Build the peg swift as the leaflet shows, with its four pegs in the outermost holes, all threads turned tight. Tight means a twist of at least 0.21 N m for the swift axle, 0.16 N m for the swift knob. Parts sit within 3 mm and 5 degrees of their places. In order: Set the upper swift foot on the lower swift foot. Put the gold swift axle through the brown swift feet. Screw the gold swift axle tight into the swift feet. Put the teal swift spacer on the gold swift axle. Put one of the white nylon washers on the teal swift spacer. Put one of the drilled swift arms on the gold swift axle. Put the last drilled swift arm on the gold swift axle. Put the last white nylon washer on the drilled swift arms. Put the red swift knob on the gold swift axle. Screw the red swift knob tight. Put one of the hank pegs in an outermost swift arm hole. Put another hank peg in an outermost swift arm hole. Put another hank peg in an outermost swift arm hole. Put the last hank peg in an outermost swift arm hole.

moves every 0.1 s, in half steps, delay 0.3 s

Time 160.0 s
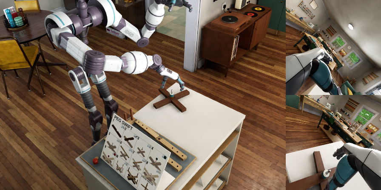C539 R536795637503600500597497476119t522487652i534628654m509628655e421700580 L557687719502512401400502498119t521514652i530370654m506370654e483784800

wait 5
R500484500500506500500t500507502i500496501m500498500
R499462497500514500500t500511502i500492501m500494500
R496438485500528500500t500513501i500489500m500491500e500466500
R492426473501542498500t500512500i500489500m500489500e498460499
R486430461501552492500t500510500i500490500m500489501e492470494
R480446450500556485500t500510500i500490500m500489500e486486487
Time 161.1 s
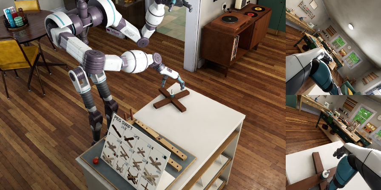C539 R536790636503600500595497469111t522494653i534623655m509626654e421697579 L557687719502512401400502498119t521513652i530370654m506370654e483784800

R476464444498556473500t500511500i500489500m500489500e479504482
R476476444496552463500t500511500i500489500m500489500e474520480
R474486445497548457500t500511500i500489500m500489500e471534481
R473496447497546455500t500510500i500489500m500489500e472546484
R472502444498546454500t500509500i500489500m500489500e475556487
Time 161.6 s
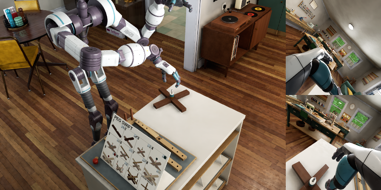C539 R532775624518598497568485428077t522511653i533606654m509609654e415694575 L557687719502512401400502498119t521514652i530370654m506370654e483784800

R473506442501546452500t500507500i500495500m500490500e476562490
R472512438504544451500t500501500i500496500m500495500e473566491
R472516433505544452500t500502500m500496500e473568493
R468522427511546455500i500498500m500499500e471570496
R469526421517548460500t500505499i500497499m500497499e461588499
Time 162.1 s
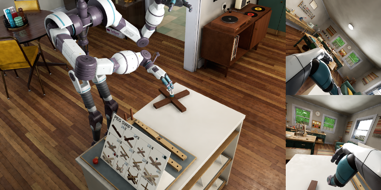C539 R527773610549586484527467409049t522523653i533592654m509594654e409705572 L557687719502512401400502498119t521513652i530370654m506370654e483784800

R466530411524550474500t500501500i501500500m500499500e456592501
R465538404533550488500i500501500e462572501
R468536403537550501500e476540500
R471536407538548512500e491522505
R473542412541546522500e505516509
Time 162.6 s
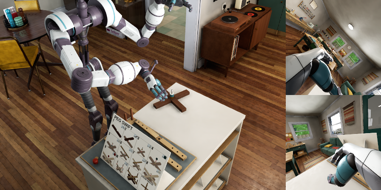C539 R519778586565568467470483406043t522526653i534589654m509590654e397729570 L557687719502512401400502498119t521514652i530370654m506370654e483784800

R474544415540542528500e519508512
R476550420540536534500e534492512
R478552421538530538500e549484519
R482556427536518544500e557488529
R485562439533506545500e566496539
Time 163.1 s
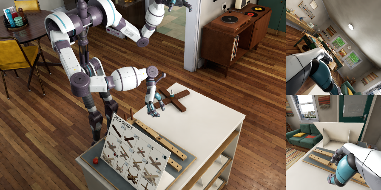C539 R510790562539588474434506425045t522525653i533591654m509590654e399732572 L557687719502512401400502498119t521513652i530370654m506370654e483784800

R491558461524502534500e560502539
R495542481515500522500
R499520493504498511500
hold
hold
